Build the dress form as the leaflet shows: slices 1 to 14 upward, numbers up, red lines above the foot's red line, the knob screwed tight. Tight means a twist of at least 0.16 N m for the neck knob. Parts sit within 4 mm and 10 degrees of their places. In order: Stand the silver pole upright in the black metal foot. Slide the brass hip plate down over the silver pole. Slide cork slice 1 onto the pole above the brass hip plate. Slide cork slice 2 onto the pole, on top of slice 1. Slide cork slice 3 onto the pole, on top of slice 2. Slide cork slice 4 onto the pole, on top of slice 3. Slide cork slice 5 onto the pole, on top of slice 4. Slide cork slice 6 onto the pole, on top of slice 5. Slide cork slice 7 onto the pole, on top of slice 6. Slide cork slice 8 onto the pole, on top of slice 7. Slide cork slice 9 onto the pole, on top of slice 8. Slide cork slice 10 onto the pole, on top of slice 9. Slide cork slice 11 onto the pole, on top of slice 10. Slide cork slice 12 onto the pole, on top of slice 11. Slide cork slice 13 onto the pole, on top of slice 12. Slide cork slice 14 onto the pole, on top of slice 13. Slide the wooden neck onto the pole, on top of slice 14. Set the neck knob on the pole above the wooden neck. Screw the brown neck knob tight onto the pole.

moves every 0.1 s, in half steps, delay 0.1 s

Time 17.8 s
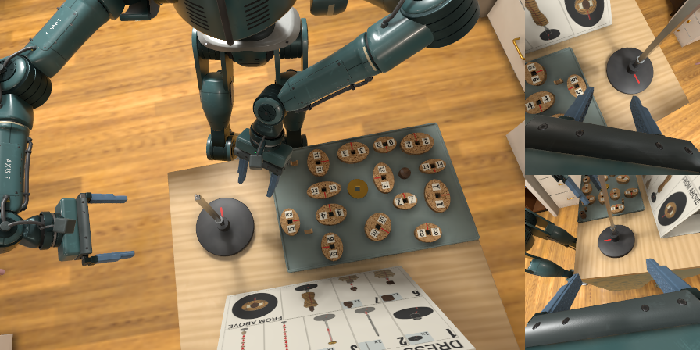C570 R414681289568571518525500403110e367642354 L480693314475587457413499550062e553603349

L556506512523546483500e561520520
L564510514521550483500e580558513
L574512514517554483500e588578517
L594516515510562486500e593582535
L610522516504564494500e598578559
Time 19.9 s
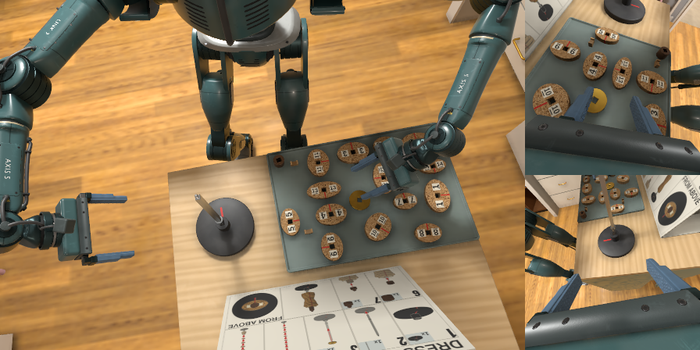C570 R414681289568571518525500403110e367642354 L540711319431570481474501597062e602641393

L503506460
L503528464
L503546476
L502548490
L500538498e493508482
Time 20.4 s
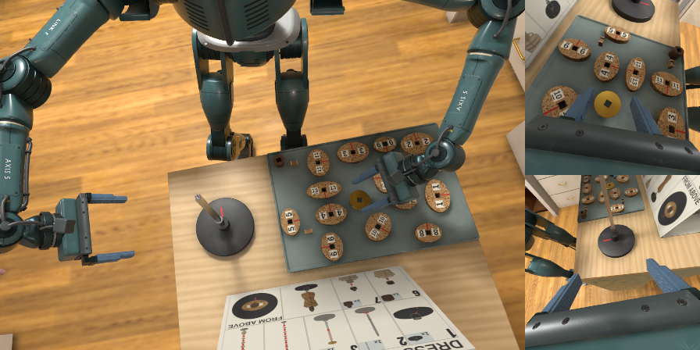C570 R414681289568571518525500403110e367642354 L541716312431570481474501597062e599642385

L500520500e494502486
hold
hold
L500500500500500500483
hold
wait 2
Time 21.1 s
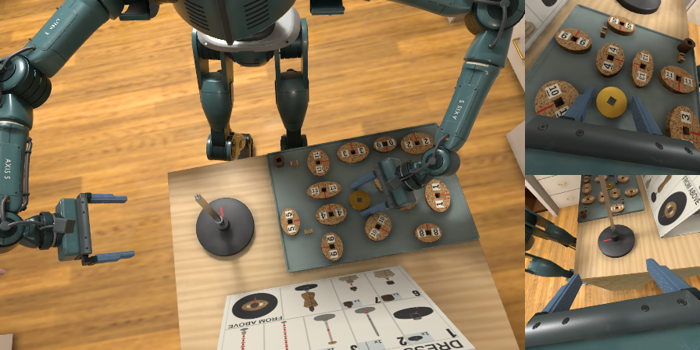C570 R414681289568571518525500403110e367642354 L541721311431570481474501597062e598643382

hold
hold
hold
L500484500500500500493
L498464500
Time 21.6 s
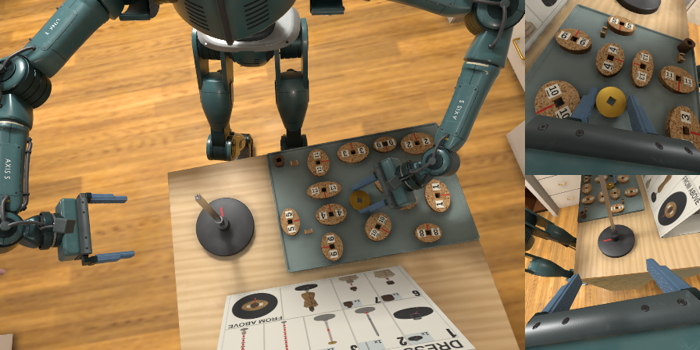C570 R414681289568571518525500403110e367642354 L541721311431570481474501597051e598643382

L492434500500500500504
L484408499
L472390497500496500500
L458382497500492500500
L446378494500490502500
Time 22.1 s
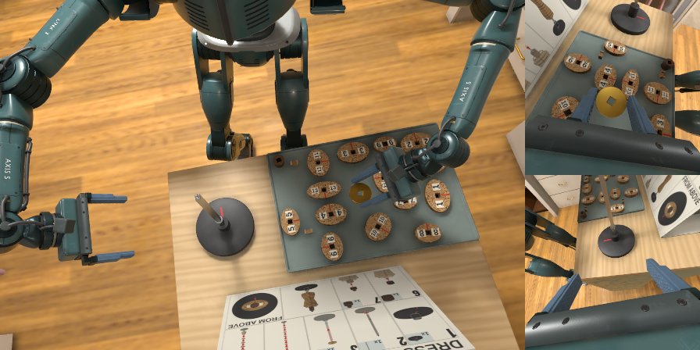C570 R414681289568571518525500403110e367642354 L537702311432570480473501596051e600638388

L438380494500490502500e496472496
L430388494502488500500e493464484
L420392491502486500500e485458470
L412400489500486502500e479452461
L408406489500486502500
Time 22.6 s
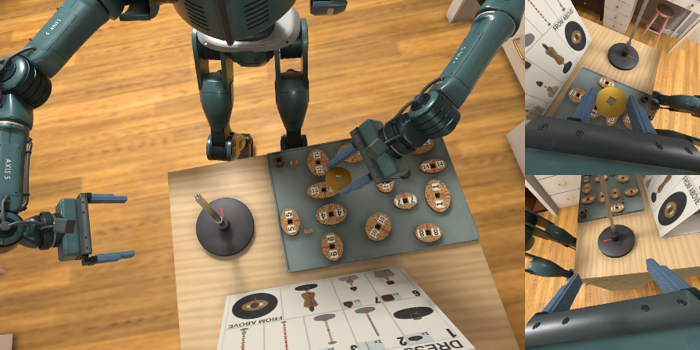C570 R414681289568571518525500403110e367642354 L520670310434570474463500593051e599630386

L402412489500484500500
L394420489500484500500
L386434486500486502500e434424440
L382448484500486502500e420420441
L388468484500488500500e416430447
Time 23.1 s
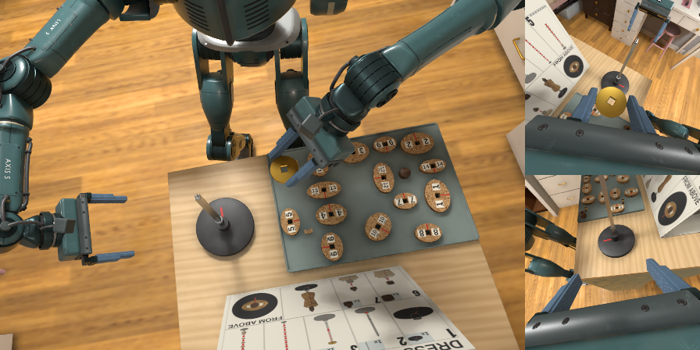C570 R414681289568571518525500403110e367642354 L492648307438570466452500587051e586612371

L398488485500490500500
L422504485500494502500
L448510488
L474510493
L490504498
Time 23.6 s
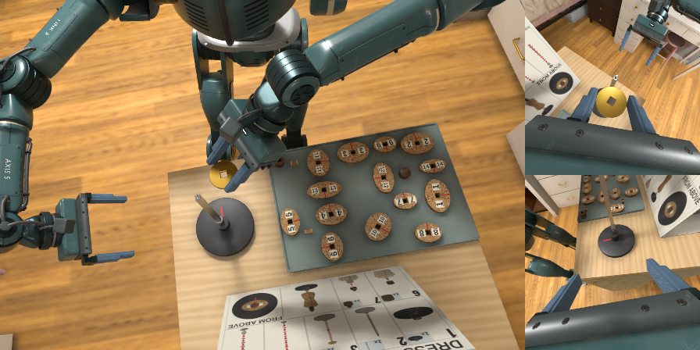C570 R414681289568571518525500403110e367642354 L468645304440570462446499584051e567600359

hold
hold
hold
hold
L488502492
L475502483
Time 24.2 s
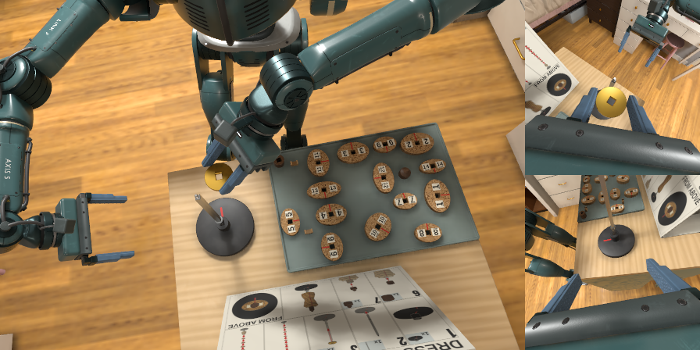C570 R414681289568571518525500403110e367642354 L466646303440570462446499584051e566600359

L461502475
L457502473
L463502477
L473502483
L486506492
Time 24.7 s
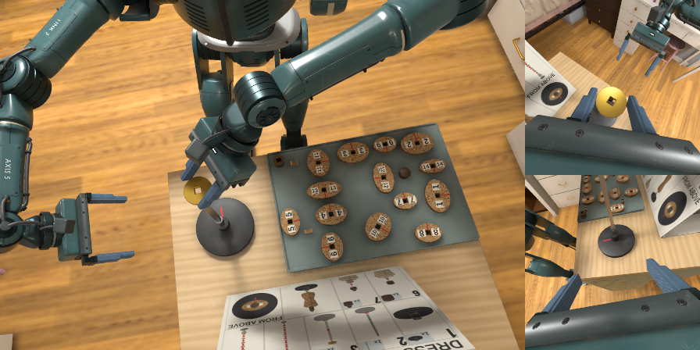C570 R414681289568571518525500403110e367642354 L456646297440570462446499584051e556600353

L496512496
L502524500
L500536500e498504496
L500550500e494504494
L500562502e490510490
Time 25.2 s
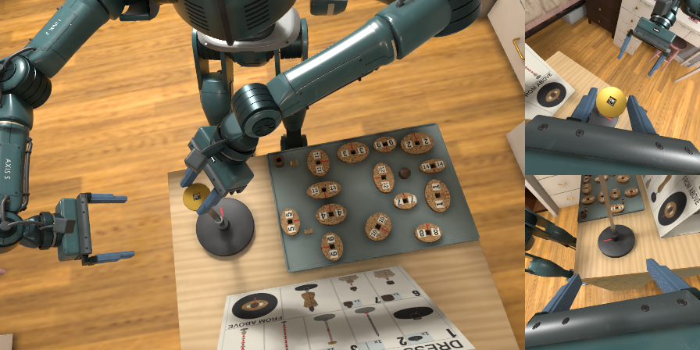C570 R414681289568571518525500403110e367642354 L455653296440570462445499584051e554601351

L502578500e490516488
L502590500e485518483
L500594500e481522479
L500594500e489542474
L500596502e493556472
